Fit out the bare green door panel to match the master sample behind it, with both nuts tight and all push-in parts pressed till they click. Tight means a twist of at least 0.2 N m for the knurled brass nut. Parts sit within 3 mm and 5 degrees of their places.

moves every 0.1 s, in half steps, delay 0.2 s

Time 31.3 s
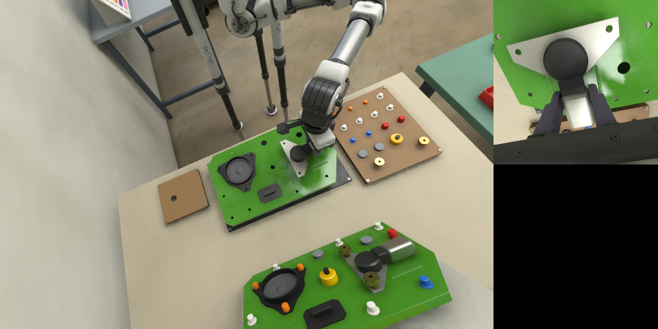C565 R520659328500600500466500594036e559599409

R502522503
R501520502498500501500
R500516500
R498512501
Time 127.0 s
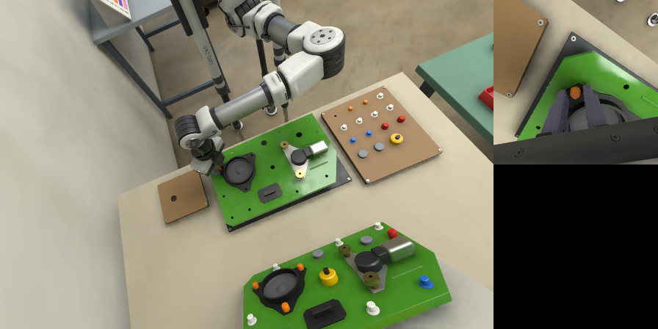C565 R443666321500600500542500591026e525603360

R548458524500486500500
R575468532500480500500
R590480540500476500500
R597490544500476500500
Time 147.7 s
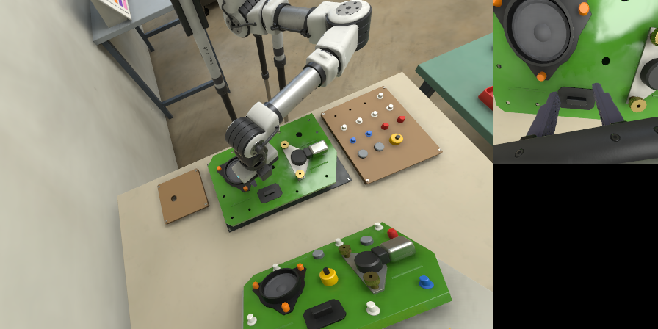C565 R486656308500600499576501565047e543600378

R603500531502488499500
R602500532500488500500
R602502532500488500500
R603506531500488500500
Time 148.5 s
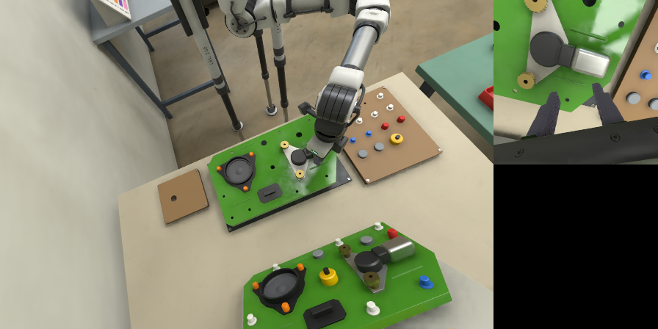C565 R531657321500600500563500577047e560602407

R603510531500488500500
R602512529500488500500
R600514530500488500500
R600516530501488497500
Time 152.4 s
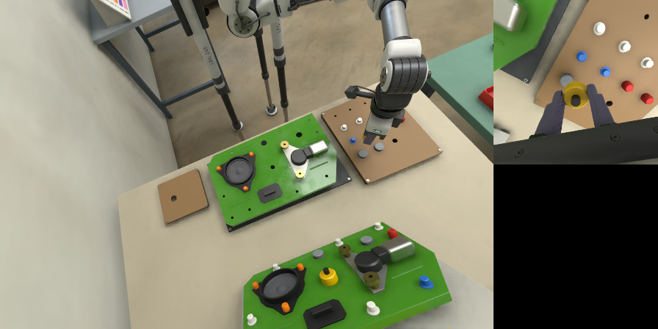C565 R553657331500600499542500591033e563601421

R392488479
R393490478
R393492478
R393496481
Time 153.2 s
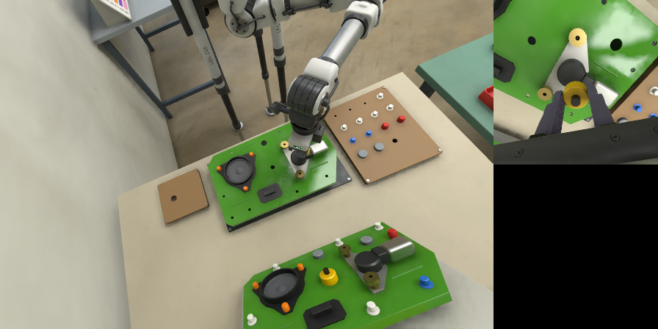C565 R506653323500600499541501591033e554596397

R432524487
R460526493501500502500
R482522497
R494512499
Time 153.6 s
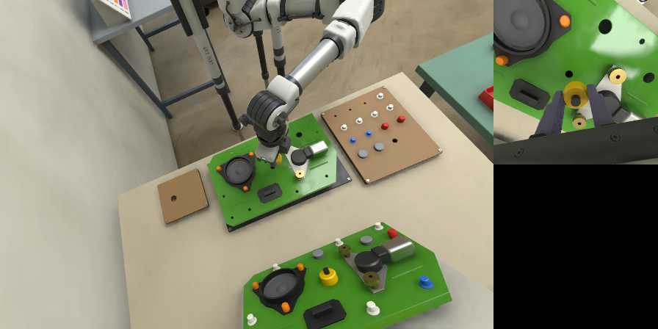C565 R489658320500600499542500591033e549597387

hold
R500502500
hold
R500500500
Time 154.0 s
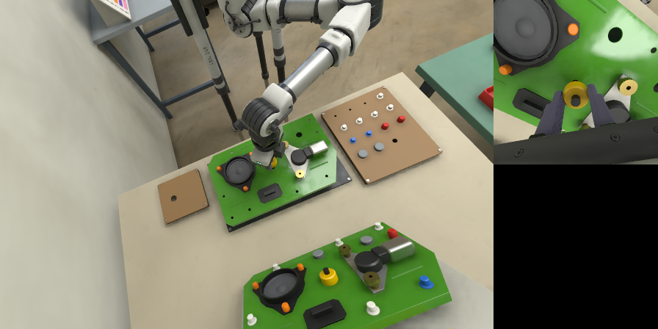C565 R487660319499600500541500591033e549598386

hold
R502506499
R502520499
R501528497
R499526498
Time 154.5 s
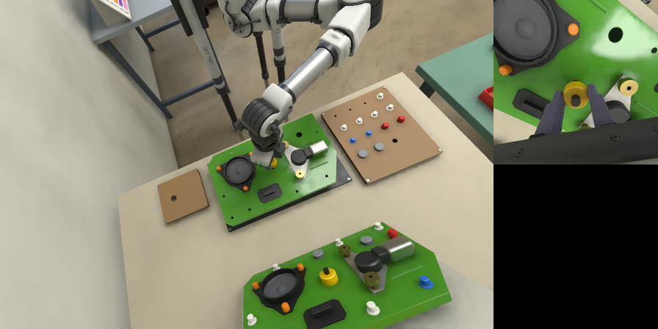C565 R488661319499600500541500591033e549599386

R500524500
R500522500
R500520500
R500518500
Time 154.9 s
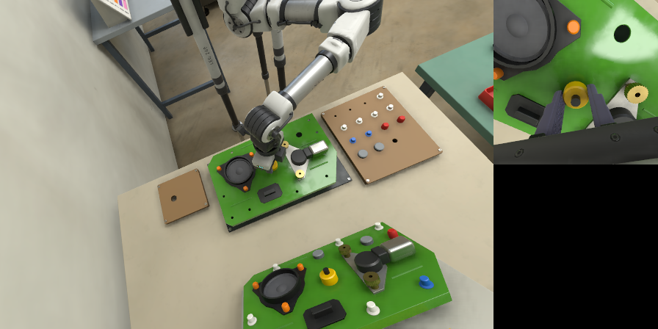C565 R488667319500600500541500591033e549601385

R500522500
hold
R502512499
R502500499
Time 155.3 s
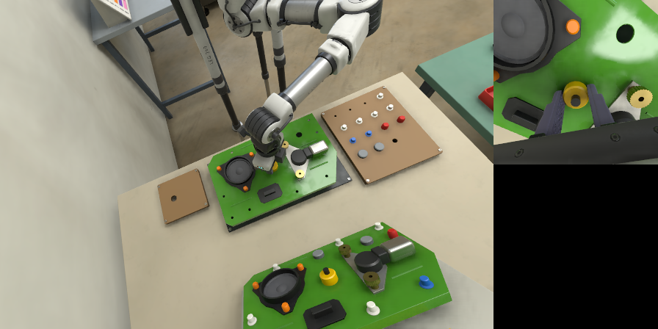C565 R487668319500600499541501591033e549602385

R502494499
hold
hold
R500500500500500500500
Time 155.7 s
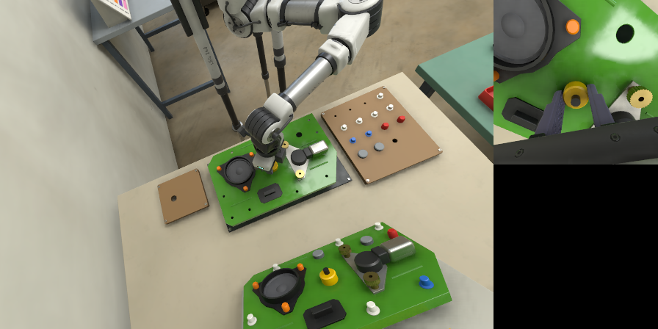C565 R487668319499600499542501591033e549602386

hold
hold
hold
R500500500500500500510
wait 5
R500492500
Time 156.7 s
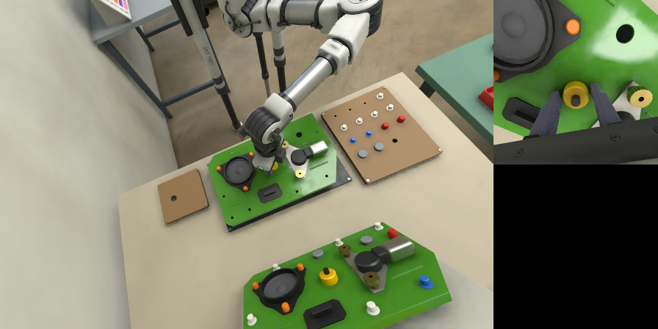C565 R487668319499600499542501591043e549602385

R500472500
R512452500502500499500
R537446505
R562452508500500500497
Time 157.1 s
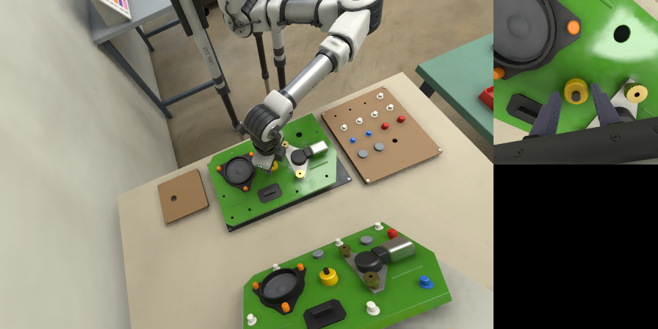C565 R488662319500600500542500591043e549599386

R587470510
R603484512
R610494512
R610500512
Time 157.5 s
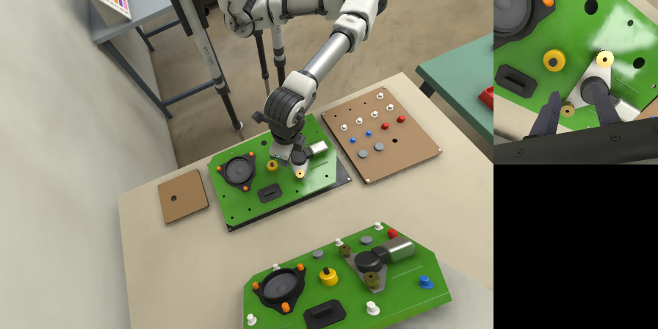C565 R503655321500600500542500591043e553596394

R609506513
R609512513
R607516512
R606522513
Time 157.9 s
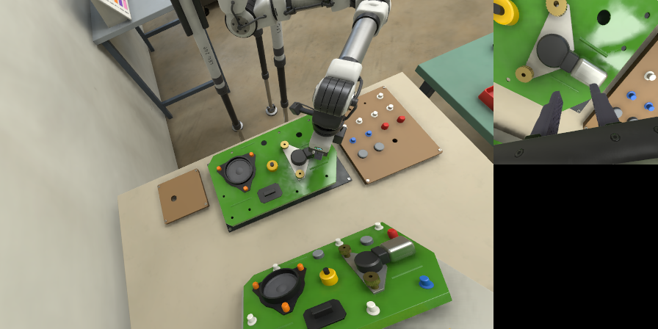C565 R530656324499600500542500591040e560599409

R603532512
R589540509
R568548506499500498500
R545548504
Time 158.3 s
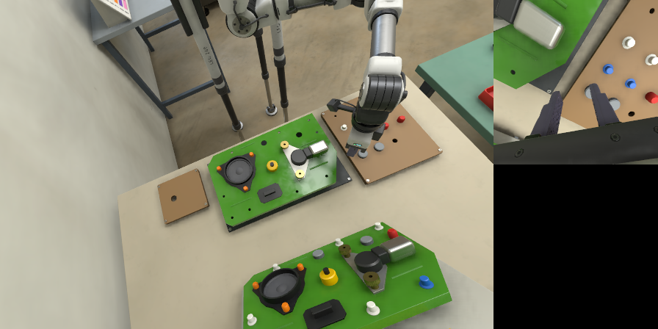C565 R552663326499600500542500591040e562604416

R523536502
R508524502
hold
hold
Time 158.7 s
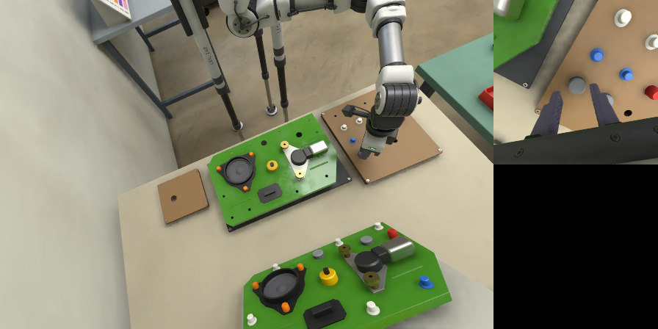C565 R558671327500600500542500591040e563608417

hold
hold
R498512501
R498524501
R500526500
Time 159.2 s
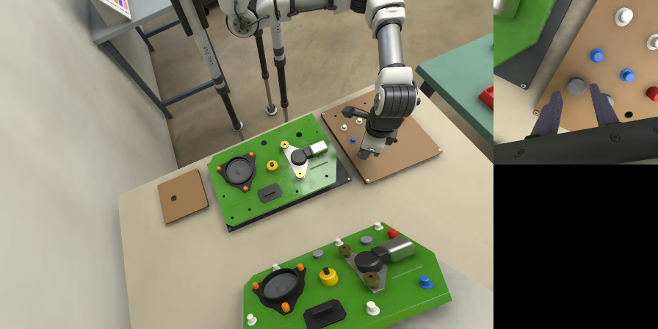C565 R558671327500600500542500591040e563609417

R500520500500500500460
R500512500
R500506500
hold
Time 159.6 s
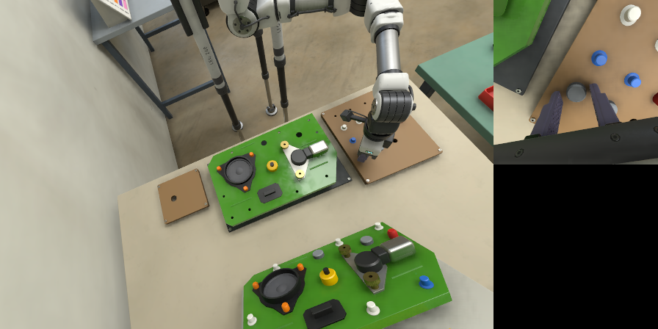C565 R558676327500600500542500591040e563611417

hold
hold
hold
hold
hold
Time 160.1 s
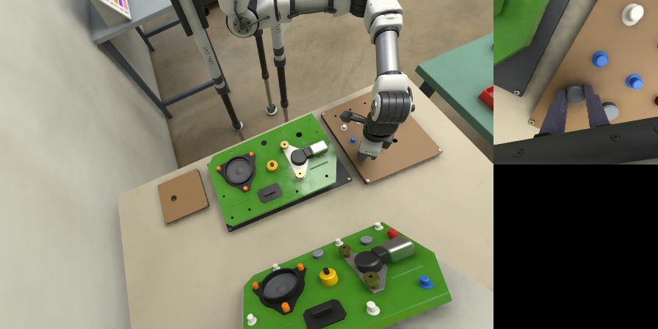C565 R558677327500600500542500591025e563611417

R500482500
R498462501
R486438504
R471426507
R444430510
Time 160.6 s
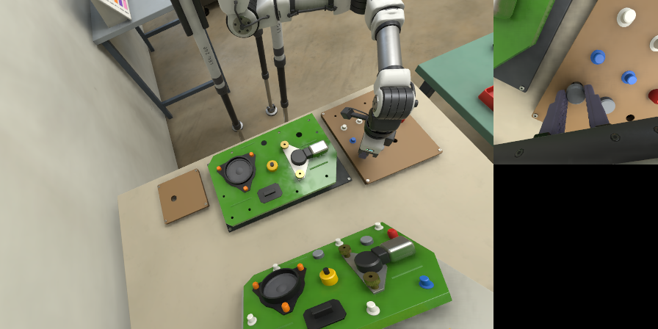C565 R558671327500600500542500591025e563609418

R422442515
R408458516
R402470518
R399482520
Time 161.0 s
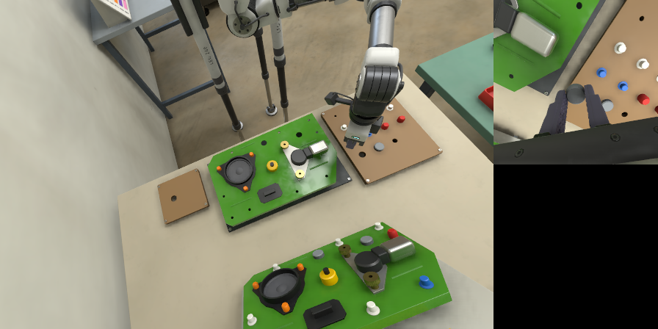C565 R542656330500600499542500591025e562599419

R396488519
R396496519
R396500519
R396504519501500502500
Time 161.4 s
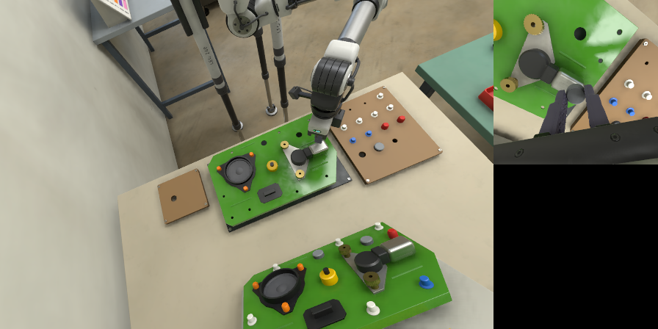C565 R522653334500600499542500591025e561596417

R398508518
R400514519
R404518517
R419520514
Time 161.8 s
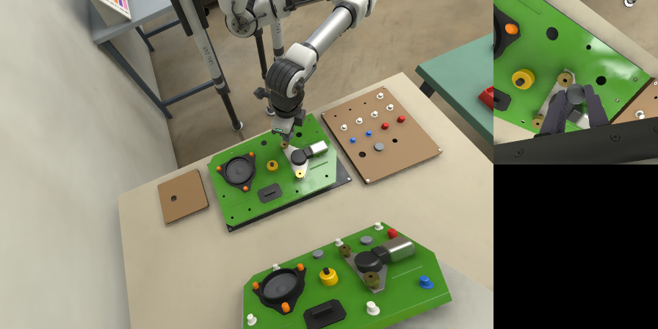C565 R500654338500600500542500591025e558594409

R437522512
R459520507
R479518504
R491510501
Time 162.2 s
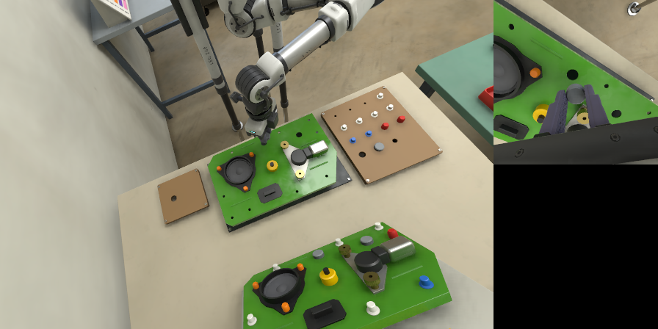C565 R483659341500600500542500591025e554593399

hold
hold
hold
R500512500
R500526500
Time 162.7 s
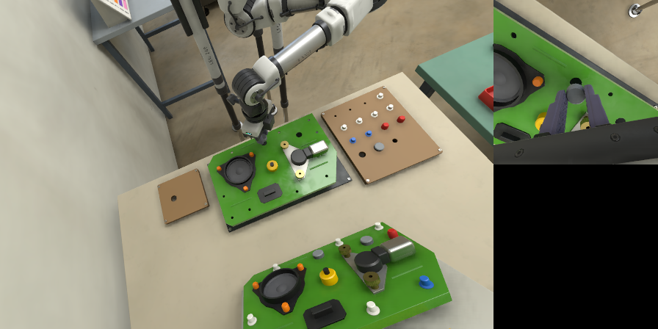C565 R481660342500600500542500591025e553594396

R500530500
R500528500
R500524500
R500522500
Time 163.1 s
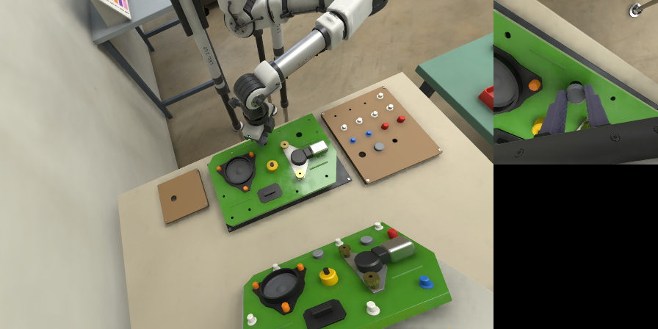C565 R481666341500600500542500591025e554596395

R502524499
R502528499
hold
hold
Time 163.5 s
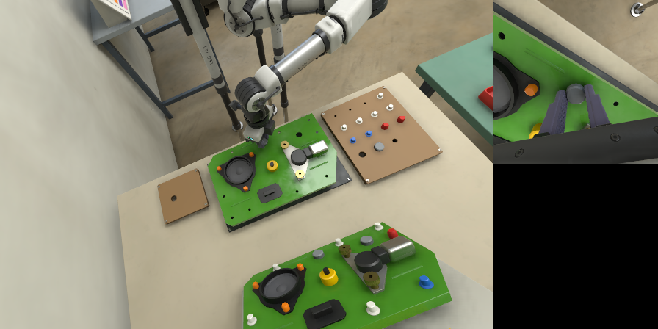C565 R481669342500600499542501591026e554597395

R502508499
R502498499
R502496499
hold
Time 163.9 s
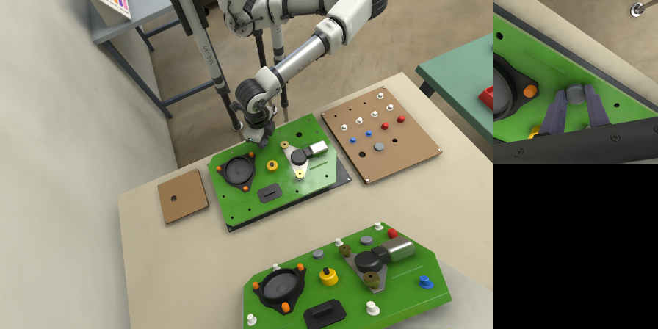C565 R481669342500600500542500591026e554597395

hold
R500500500
hold
hold
hold
R500500500500500500510
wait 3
